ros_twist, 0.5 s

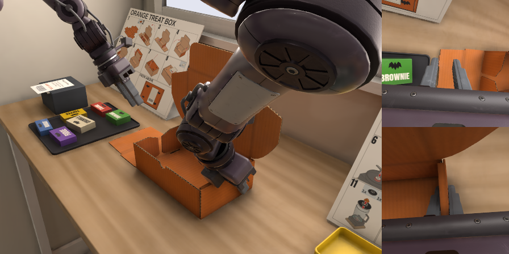R 483 -157 26, 54 1 -84, 2 -100 0, 9. L 475 243 86, 36 -38 -86, 2 -91 41, 24. Base. Camera 38 -542 471, 56 69 -47, 78 -63 0

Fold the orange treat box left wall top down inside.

right_twist: {linear: {x: 0.001, y: -0.006, z: 0.002}, angular: {x: 0.21, y: 0.00, z: -0.01}}
right_gripper: {position: 0.008}
left_twist: {linear: {x: 0.002, y: -0.005, z: -0.073}, angular: {x: 0.00, y: 0.00, z: 0.00}}
left_gripper: {position: 0.000}
cmd_vel: {linear: {x: 0.000, y: 0.000}, angular: {z: 0.000}}
